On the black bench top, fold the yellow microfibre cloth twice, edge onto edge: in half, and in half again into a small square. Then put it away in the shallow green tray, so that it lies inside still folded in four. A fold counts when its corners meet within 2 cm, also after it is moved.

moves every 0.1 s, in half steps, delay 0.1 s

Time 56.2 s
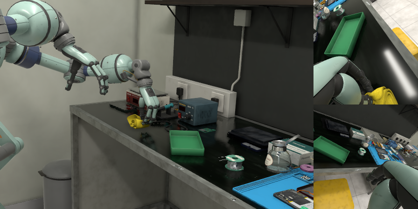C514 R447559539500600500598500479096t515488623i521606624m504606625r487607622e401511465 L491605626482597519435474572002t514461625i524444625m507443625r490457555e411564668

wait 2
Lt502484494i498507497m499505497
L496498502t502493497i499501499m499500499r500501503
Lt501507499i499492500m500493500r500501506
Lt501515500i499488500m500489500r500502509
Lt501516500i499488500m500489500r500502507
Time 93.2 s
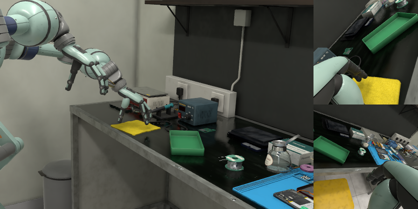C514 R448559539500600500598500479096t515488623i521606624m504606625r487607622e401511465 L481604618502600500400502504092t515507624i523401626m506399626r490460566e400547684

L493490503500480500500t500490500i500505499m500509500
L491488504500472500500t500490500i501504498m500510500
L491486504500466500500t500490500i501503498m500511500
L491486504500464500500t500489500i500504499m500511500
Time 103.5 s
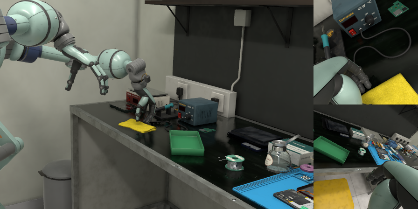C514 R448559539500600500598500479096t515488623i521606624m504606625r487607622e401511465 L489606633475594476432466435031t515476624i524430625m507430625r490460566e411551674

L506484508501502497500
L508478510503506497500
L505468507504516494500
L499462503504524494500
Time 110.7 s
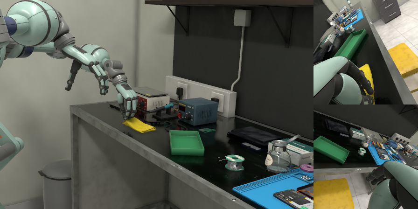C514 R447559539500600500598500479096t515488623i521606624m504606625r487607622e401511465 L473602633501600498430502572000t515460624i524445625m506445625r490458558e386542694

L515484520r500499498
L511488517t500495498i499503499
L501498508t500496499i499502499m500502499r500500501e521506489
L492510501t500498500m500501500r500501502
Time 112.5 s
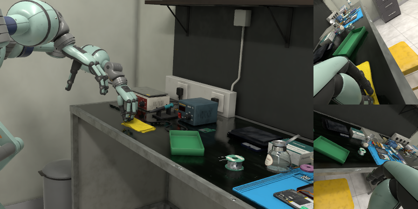C514 R448559539500600500598500479096t515488623i521606624m504606625r487607622e401511465 L472606634501600498430502572007t515464625i524442625m506441625r490459565e385541694

L493500503i500489500
L493496505m500495500
L493494505
L495488504
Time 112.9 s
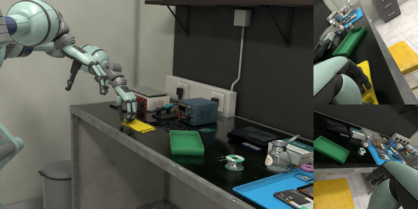C514 R448559539500600500598500479096t515488623i521606624m504606625r487607622e401511465 L471606635501600498430502572027t515474625i524432625m506432625r490459566e384541694

L498482501
L507474497503502501500
L520470492506506504500
L540468486509510507500
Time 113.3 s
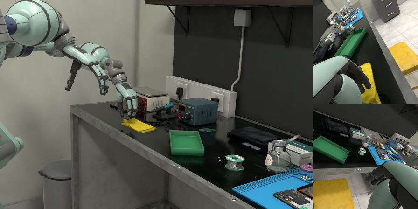C514 R447559539500600500598500479096t515488623i521606624m504606625r487607622e401511465 L473601635500600500432500573028t515474625i524432625m506432625r490459566e386541693

L549470482511510511500
L545476483510508509500
L532482489507506506500
L513488495503504503500
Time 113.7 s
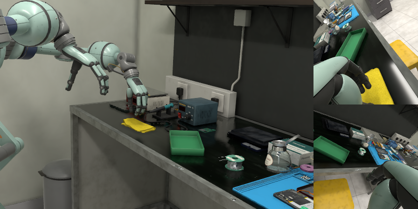C514 R448559539499600500598500479096t515488623i521606624m504606625r487607622e401511465 L483597632494600507436491577028t515474625i524432625m506432625r490459566e398545687

L501494497
hold
hold
L498500501
hold
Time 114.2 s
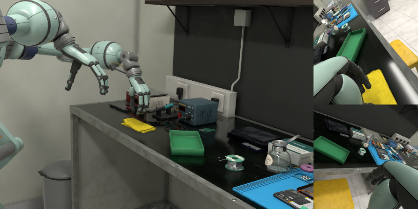C514 R448559539500600500598500479096t515488623i521606624m504606625r487607622e401511465 L483596631493599508437490577028t515474625i524432625m506432625r490459566e399545686

L493500503t500495500i500503500m500503500
L487502505i500505500m500504500
L476508510499496498500m500504500
L465512515497494497500t500495499i500502500m500502500
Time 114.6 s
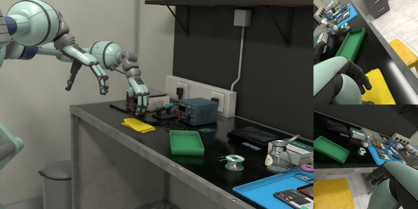C514 R448559539500600500598500479096t515488623i521606624m504606625r487607622e401511465 L481597632494600507436490577019t515470625i524436625m506435625r490459566e396545687

L458516518496494495500t501484495i499507498m500507498r500500498
L458520519496494495500t500499500i500501500m501500500r500501500
L463522515497494497500t501493498i500504499m500504499r500500499
L474524511t499508502i501498501m500498501r500500501
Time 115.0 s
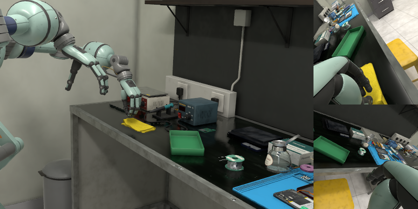C514 R447559539500600500598500479096t515488623i521606624m504606625r487607622e401511465 L473602636496600505433494574009t515463623i523439625m507439624r490460566e388542693

L485524506497498499500
L493524503i500498501
L496520502
L496514500
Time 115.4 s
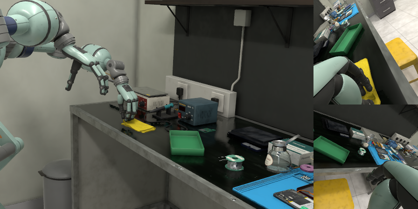C514 R448559539500600500598500479096t515488623i521606624m504606625r487607622e401511465 L472607636497600503432495573015t515468624i524438626m506438625r490460566e386542693

L496508500
hold
L498498501
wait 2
Li500501500
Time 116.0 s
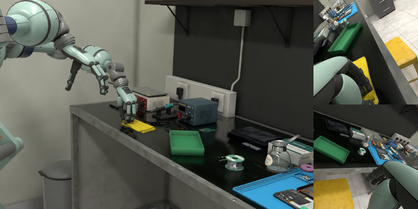C514 R448559539500600500598500479096t515488623i521606624m504606625r487607622e401511465 L472608636496600503432495573016t515468624i524438626m506438625r490460566e386543693

Lt500496500i500504500m500503500
Li500505500m500504500
Lt500495500i500505500m500505500
Lt501500500i500501500m500500501
Lt501495499i500503499m500502499r500500499
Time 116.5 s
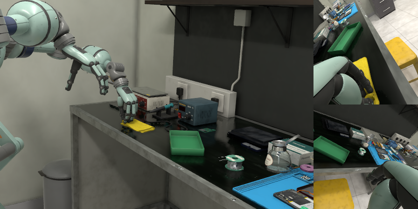C514 R448559539500600500598500479096t515488623i521606624m504606625r487607622e401511465 L472608636496600503432495573008t515465624i524442626m506441626r490460566e386543693

Lt501490497i499506498m500504498r500500497
Lt501488497i499507498m500506498
Lt501490497r500500497
Lt502490497r500500497
Li498507498r500500497
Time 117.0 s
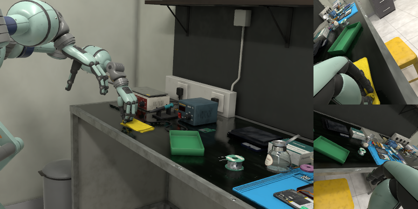C514 R448559539500600500598500479096t515488623i521606624m504606625r487607622e401511465 L472608636496600503432495573002t514461624i524443626m506444625r490460563e386543693

L498498501503500503500r500500497
L500496500507500506500t502491497r500499497
L502492499514500512500t502493498
L506488498520500518500t502494498i499506498m500502499r500499498
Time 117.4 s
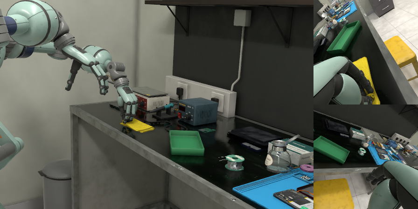C514 R447559539500600500598500479096t515488623i521606624m504606625r487607622e401511465 L472607636493600507432491573002t514461624i524443626m507444625r490459559e389544692

L507482497527500523500t502495498r500499498
L507482497530500525500t502496499i499505499m500501500r500499500
L506482498528500525500t502496499
L506484498528500525500t501494499i499504499m499502499e575508441
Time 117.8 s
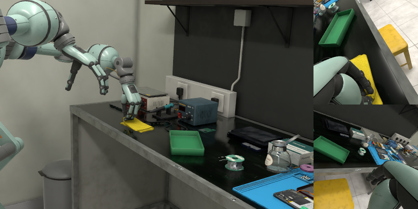C514 R448559539500600500598500479096t515488623i521606624m504606625r487607622e401511465 L473604637477594525436466569001t514461624i524445626m507444625r490458557e400546684

L504486498524502521500t501495499
L501490497517502515500t501497499i500503499m500502499r500501501
L499494498509500507500i500502499r500501502
L498498501t501498500m500501500r500501503
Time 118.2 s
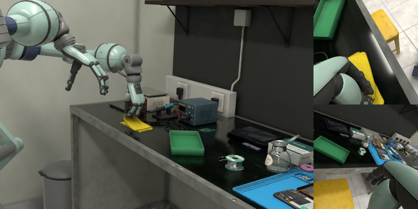C514 R448559539500600500598500479096t515488623i521606624m504606625r487607622e401511465 L474602636465585538442448563001t514461624i524446626m506444625r490458558e408546678

Lt501498500
Lt501499500r500501502
Lr500501502
Lt501500500i500499500m500499500
Lt500506500i500493500m500494500r500500503
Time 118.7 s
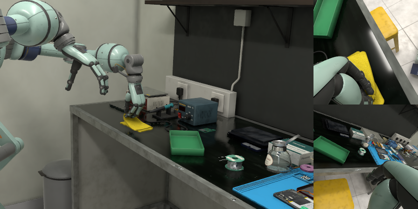C514 R448559539500600500598500479096t515488623i521606624m504606625r487607622e401511465 L474602637464585539442447562002t515462624i524446625m506444625r490460562e408546678

Lt500511500i500488500m500489500r500500503
Lt500512500i500488500m500489500r500500503
L498496501
hold
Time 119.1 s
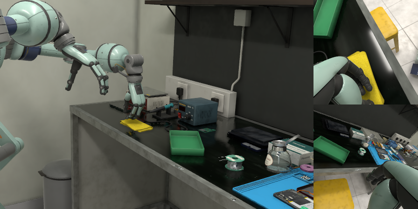C514 R448559539500600500598500479096t515488623i521606624m504606625r487607622e401511465 L474602637464585539442447562024t515472624i524434625m506433625r490460566e408546678

hold
hold
L496498500
hold
L500496500497500499500
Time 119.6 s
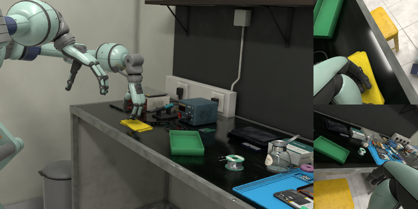C514 R448559539500600500598500479096t515488623i521606624m504606625r487607622e401511465 L474601637464585539442447562028t515474624i524432625m506431625r490460566e408546678

L504492498494502496500
L507486497490504491500
L513480495486506486500
L518478491480508482500
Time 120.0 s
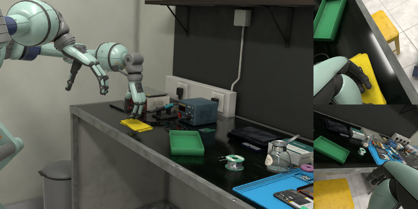C514 R448559539500600500598500479096t515488623i521606624m504606625r487607622e401511465 L476600636469588535441453566028t515474624i524432625m506431625r490460566e406545680

L524480486475510480500
L525486483475510482500
L524492484478508483500
L520496485483506485500
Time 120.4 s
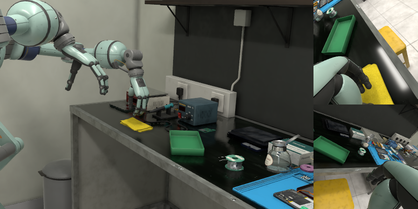C514 R447559539500600500598500479096t515488623i521606624m504606625r487607622e401511465 L482596632483596521442473576028t515474624i524432625m506431625r490460566e404546682

L513498490487504490500
L506496493491502495500
L501498497497502497500
L497498499
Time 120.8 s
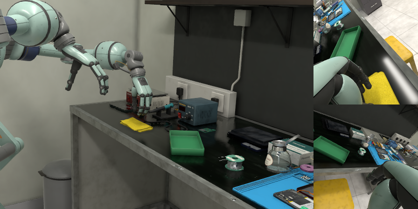C514 R448559539500600500598500479096t515488623i521606624m504606625r487607622e401511465 L485596630489598514442483580028t515474624i524432625m506431625r490460566e404547682

hold
hold
hold
L500504496497500499500t500498500i500502500m500502500
L504508488494502496500t500495500i499502500m500501500
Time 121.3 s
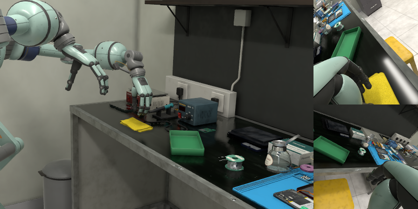C514 R448559539500600500598500479096t515488623i521606624m504606625r487607622e401511465 L485596630490599514443483580028t515474624i524432625m506431625r490460566e404547682

L509516475488502492500t501489498i499505499m500504499r500500498
L512522467485504489500t500498500i500501500m500501500r499500500
L511526465485504489500t500503500i500499500r500500501
L510528468487504490500r500500501
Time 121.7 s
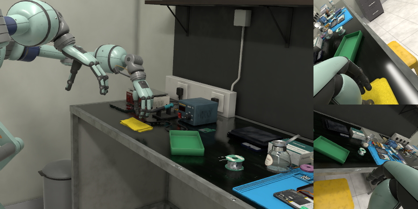C514 R448559539500600500598500479096t515488623i521606624m504606625r487607622e401511465 L488600624496600506444493583018t515468624i524435625m506434625r490460565e404550681

L507528480491502493500i500499500
L502526488
L500522496
L498520496
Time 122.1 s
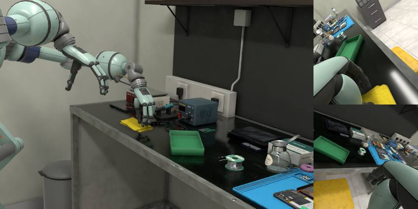C514 R448559539500600500598500479096t515488623i521606624m504606625r487607622e401511465 L490606620500600500445500583024t515472624i524434625m506434625r490460566e405554679

L497516499
L497510499
hold
hold
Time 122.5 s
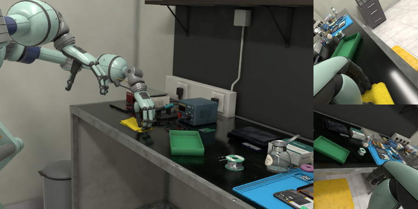C514 R447559539500600500598500479096t515488623i521606624m504606625r487607622e401511465 L490609619500600500445500583023t515472624i524434625m506434625r490460566e405555679

hold
Lt500497500i500503500m500502500
L496502502t500496500i500504500m500504500
Li500504500
Lt500496500i500505500m500504500
Li500505500m500504500
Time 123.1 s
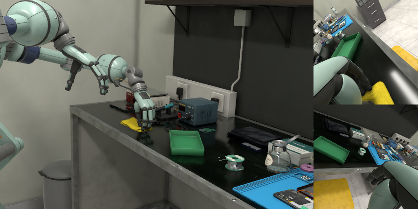C514 R447559539500600500598500479096t515488623i521606624m504606625r487607622e401511465 L490609619500600500445500583017t515469624i524438625m506438625r490460566e405555679

Lt500496500i500505500
Lt500496500i500504500m500504501
Lt500496500
Lt500499500i500501500m500499500
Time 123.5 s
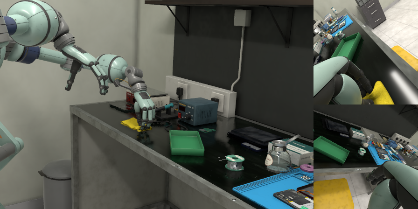C514 R447559539500600500598500479096t515488623i521606624m504606625r487607622e401511465 L490609619500600500445500583009t515466624i524443626m506442625r490460566e405555679

Lt501493498i499504499m500502499r500500499
Lt501488496i499507498m500505498r500500497
Lt502485495i499508497m500507497
L495502504r500500497
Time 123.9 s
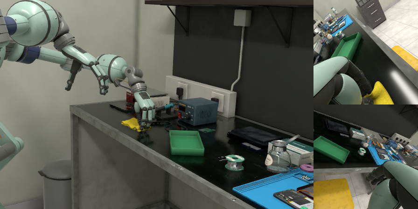C514 R447559539500600500598500479096t515488623i521606624m504606625r487607622e401511465 L490609619500600500445500583003t515463624i524446625m506445624r490460564e405555679

L492502508r500500497
L491502510
L491502510r500500497
L492502508
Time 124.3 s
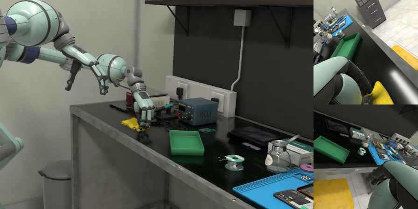C514 R447559539500600500598500479096t515488623i521606624m504606625r487607622e401511465 L489609621500600500445500583002t515462623i524446625m507445624r490460560e404554680

L493502505r500499497
hold
Lr500499498
L495498504r500499498
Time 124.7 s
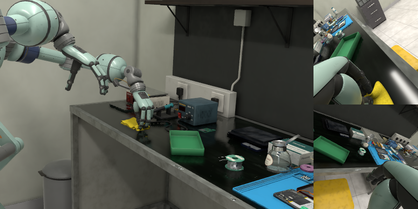C514 R447559539500600500598500479096t515488623i521606624m504606625r487607622e401511465 L489609621500600500445500583002t515462623i524446625m507445624r490459557e403554680

L493494505497500499500
L492484508495500498500r500499499
L490474513494500496500e504494498
L488468518491500495500r500499500e494488507
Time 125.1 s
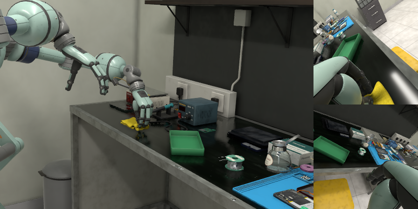C514 R448559539500600500598500479096t515488623i521606624m504606625r487607622e401511465 L488607622501600497445503584002t515462623i524446625m507445624r490457556e401553682

L484466524488500492500e488492512
L477472529485500491500
L473478535483500490500
L472486537482500488500
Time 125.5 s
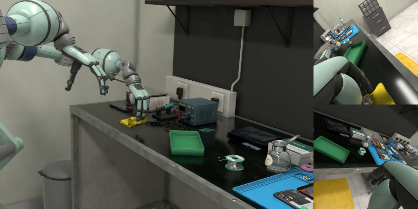C514 R448559539500600500598500479096t515488623i521606624m504606625r487607622e401511465 L484601628508599488446515583001t515462623i524446625m507445624r490457556e393549688

L471492540482500488500
L472498542482500488500
L473506539483500490500
L474510537485500491500
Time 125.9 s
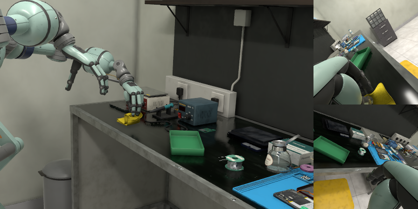C514 R447559539500600500598500479096t515488623i521606624m504606625r487607622e401511465 L479600635516596476448529580001t515461623i524446625m507445624r490457556e384545694

L477514533486500493500
L479514528489500494500
L481516523494500496500
L484512518
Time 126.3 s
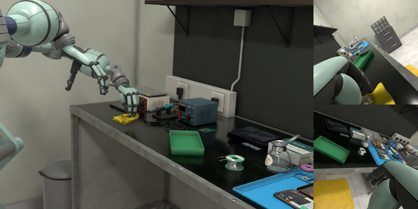C514 R448559539500600500598500479096t515488623i521606624m504606625r487607622e401511465 L476603641520593469449537577001t515461623i524446625m507445624r490457556e379543696

L488508512
L492504506
L493502503
hold
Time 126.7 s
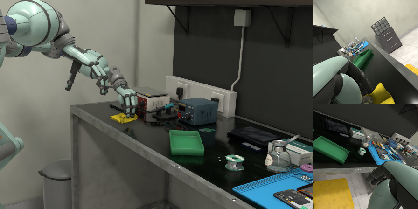C514 R448559539500600500598500479096t515488623i521606624m504606625r487607622e401511465 L475605642520593469449537577001t515461623i524446625m507445624r490457556e379542696

hold
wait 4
L494500500
hold
hold
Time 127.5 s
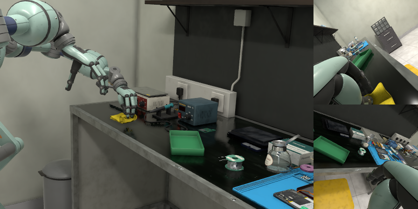C514 R448559539500600500598500479096t515488623i521606624m504606625r487607622e401511465 L475605642520593469449537578001t515461623i524446625m507445624r490457556e379542696

hold
L498494501
L499486498500500500500
L501478493503500503500
L504472488506500504500
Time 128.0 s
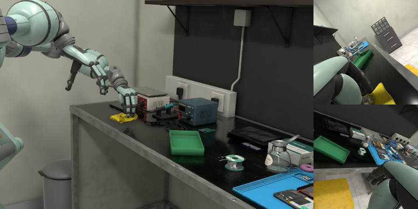C514 R448559539500600500598500479096t515488623i521606624m504606625r487607622e401511465 L475603641519593470449536578001t515461623i524446625m507445624r490457556e379542696

L508466484508500503500
L511464480508500503500
L513464475508500503500
L516466472509500505500
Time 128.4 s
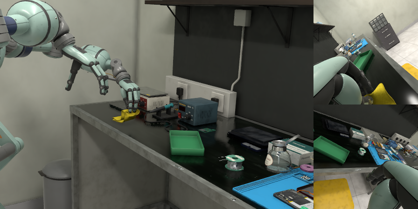C514 R448559539500600500598500479096t515488623i521606624m504606625r487607622e401511465 L478596637516595475448530580001t515461623i524446625m507445624r490457556e382542695

L519468466507500506500
L520470466506500504500
L520472466508500503500
L520470466508500503500
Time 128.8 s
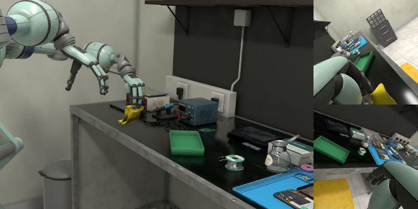C514 R448559539500600500598500479096t515488623i521606624m504606625r487607622e401511465 L483590630513597481447523581001t515461623i524446625m507445624r490457556e388545692

L519472466506500504500
L516476470506500504500
L511482478
L507486486503500501500
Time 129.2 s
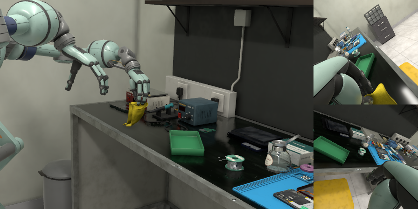C514 R448559539500600500598500479096t515488623i521606624m504606625r487607622e401511465 L487585624510598485446518582001t515462623i524446625m507445624r490457556e395547688

L502492495
hold
hold
hold
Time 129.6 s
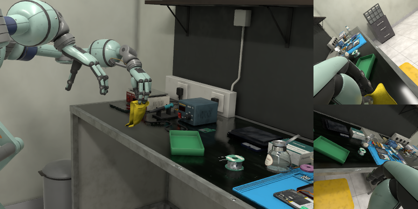C514 R448559539500600500598500479096t515488623i521606624m504606625r487607622e401511465 L487584623510598485446518582001t515462623i524446625m507445624r490457556e396547687

hold
L500496496
L504490490499500498500
L509484481497500497500
L513478475494498496500e536510472
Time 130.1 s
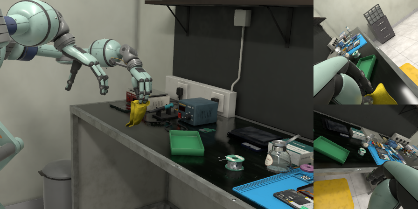C514 R448559539500600500598500479096t515488623i521606624m504606625r487607622e401511465 L489583621510598484446519582001t515462623i524446625m507445624r490457556e398548686

L517476469494498496500e539510469
L517474469494500496500e542512465
L517478467493500494500e540512466
L517478469491500495500
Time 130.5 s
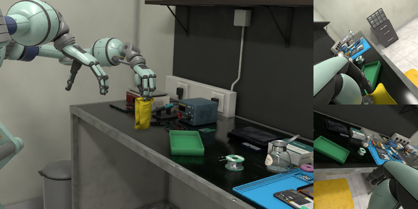C514 R448559539500600500598500479096t515488623i521606624m504606625r487607622e401511465 L493578614513597480447524581001t515461623i524446625m507445624r490457556e402548683

L515484472491500495500
L512486478493500494500
L508490484494500496500
L504492490497500497500
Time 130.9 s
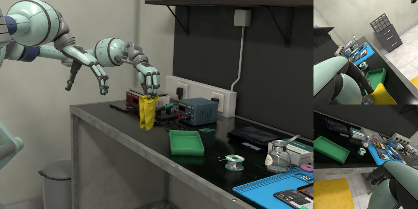C514 R448559539500600500598500479096t515488623i521606624m504606625r487607622e401511465 L496575609516595475448530580001t515461623i524446625m507445624r490457556e405549680

L500496496
L497496499499500498500
hold
hold
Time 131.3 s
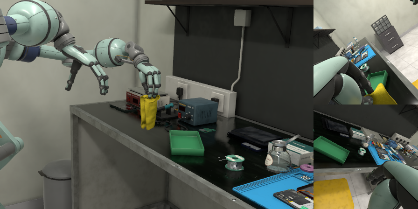C514 R448559539500600500598500479096t515488623i521606624m504606625r487607622e401511465 L497575608517595474448531580001t515461623i524446625m507445624r490457556e405550680

hold
hold
hold
hold
